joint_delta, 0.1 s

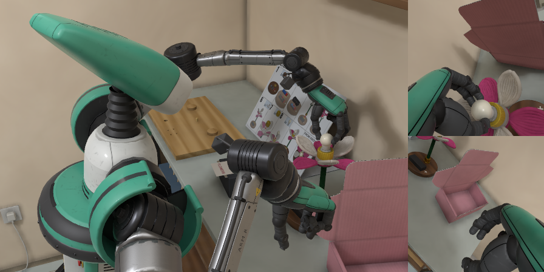R joints 146 110 -85 141 109 -98 19, 278 -319 1136, 0 0 -100, 96 30 -1, 37, tips 15 21 124, 24 73 126, 6 73 126, -10 40 66, -21 39 60. L joints 113 38 -94 84 104 -59 -5, 589 72 1061, 1 0 -100, -63 78 0, 26, tips 17 -25 124, 24 -67 125, 6 -66 125, -10 -43 56, -22 -42 51. Torso joints 232. Base. Camera -39 -837 1649, 26 84 -47, 95 -32 -4

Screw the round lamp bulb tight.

R495504493503493506497501t500500500i501499500r500500500l500500500 L428440575348639384134485t498486496i499504499m500505498r500501500l500500500 T504 B500500500
